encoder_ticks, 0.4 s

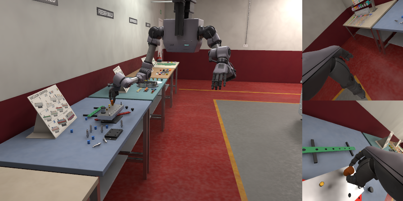R joints 6 12 83 -20 -109 119, 362 -453 121, 0 0 -100, -58 -81 0, 15, tips 14 26 124, 22 66 126, 5 45 63, -12 42 56, -28 40 51. L joints 10 30 120 26 -90 14, 498 375 335, 0 0 -100, -100 0 0, 96, tips 15 12 123, 26 -105 124, 5 -106 125, -16 -106 122, -40 -102 103. Torso joints 689. Base. Camera 2029 629 615, -89 -40 -24, -41 91 1
2112,2181,2993,1819,811,3404,15,14,26,124,22,66,126,5,45,63,-12,42,56,-28,40,51,2163,2384,3413,2345,1027,2210,96,15,12,123,26,-105,124,5,-106,125,-16,-106,122,-40,-102,103,689,0,0,2048

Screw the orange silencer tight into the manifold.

2022,2185,3085,1770,963,3176,16,14,24,124,22,67,125,5,44,69,-12,40,63,-27,38,57,2162,2384,3413,2345,1027,2210,96,15,12,123,26,-105,124,5,-106,125,-16,-106,122,-40,-102,103,689,0,0,2048
